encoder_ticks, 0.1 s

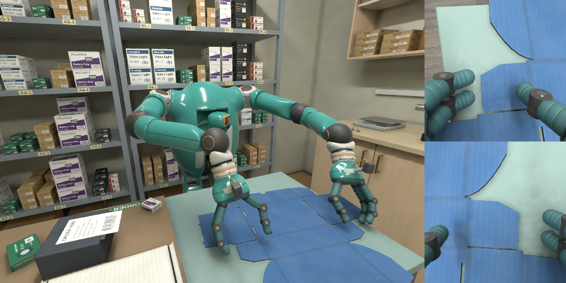R joints 85 40 -67 63 -111 62 -40, 701 -145 36, 49 11 -87, -6 -98 -16, 92, tips 0 -55 145, 12 54 147, -12 54 147. L joints 81 38 -60 52 -105 50 -73, 746 156 31, 56 -27 -78, -26 -95 15, 40, tips 0 29 145, 12 -28 147, -12 -28 147. Torso joints 477. Base. Camera 1036 -342 392, -90 33 -30, 35 94 -3
3016,2506,1286,2769,781,2752,1591,92,0,-55,145,12,54,147,-12,54,147,2968,2480,1369,2635,855,2616,1213,40,0,29,145,12,-28,147,-12,-28,147,477,0,0,2048

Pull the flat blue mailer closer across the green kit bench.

3007,2500,1283,2762,776,2741,1591,92,0,-55,145,12,54,147,-12,54,147,2960,2470,1366,2621,851,2605,1212,40,0,29,145,12,-28,146,-12,-28,146,477,0,0,2048
